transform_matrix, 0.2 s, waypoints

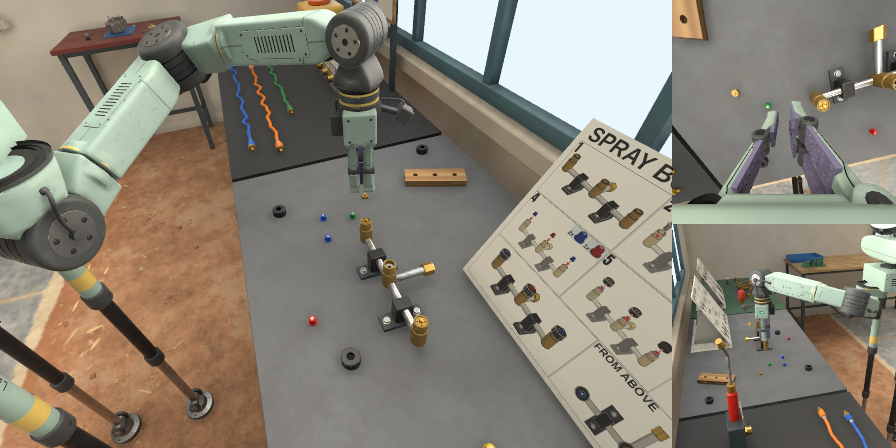R 717 53 926, 0 -1 -100, -26 -97 1, 14. Base. Camera 575 -465 1313, 12 73 -68, 97 -23 -8
matrix: 0.966 -0.259 -0.001 0.717 -0.259 -0.966 -0.006 0.053 0.000 0.006 -1.000 0.926; gripper: 0.014
base: 0.000 0.000 0.000

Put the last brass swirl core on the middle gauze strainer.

matrix: 0.966 -0.259 -0.001 0.730 -0.259 -0.966 -0.003 0.100 0.000 0.003 -1.000 0.916
